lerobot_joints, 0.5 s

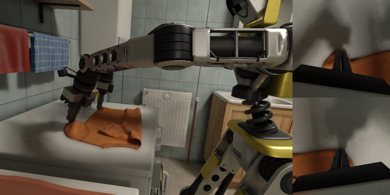R joints 84 31 -96 64 -96 71 32, 599 -214 878, 18 1 -98, 6 -100 0, 4. L joints 87 5 -104 49 -91 53 19, 646 11 894, 38 -20 -90, -46 -89 0, 4. Torso joints 409. Base. Camera 412 627 1120, -4 -98 -22, -100 2 8
{"right_j1.pos": 84.4, "right_j2.pos": 30.5, "right_j3.pos": -96.2, "right_j4.pos": 63.7, "right_j5.pos": -95.6, "right_j6.pos": 70.7, "right_j7.pos": 31.6, "right_grip.pos": 4, "left_j1.pos": 87.2, "left_j2.pos": 5.2, "left_j3.pos": -104.2, "left_j4.pos": 48.8, "left_j5.pos": -90.8, "left_j6.pos": 53.0, "left_j7.pos": 19.2, "left_grip.pos": 4, "t1.pos": 409.4, "forward.pos": 0.0, "left.pos": 0.0, "turn_left.pos": 0.0}

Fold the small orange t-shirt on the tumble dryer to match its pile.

{"right_j1.pos": 86.0, "right_j2.pos": 37.4, "right_j3.pos": -97.0, "right_j4.pos": 77.5, "right_j5.pos": -102.0, "right_j6.pos": 66.5, "right_j7.pos": 40.3, "right_grip.pos": 5, "left_j1.pos": 95.0, "left_j2.pos": 10.5, "left_j3.pos": -107.9, "left_j4.pos": 67.7, "left_j5.pos": -98.4, "left_j6.pos": 55.6, "left_j7.pos": 45.6, "left_grip.pos": 6, "t1.pos": 409.5, "forward.pos": -0.2, "left.pos": -0.2, "turn_left.pos": 0.0}
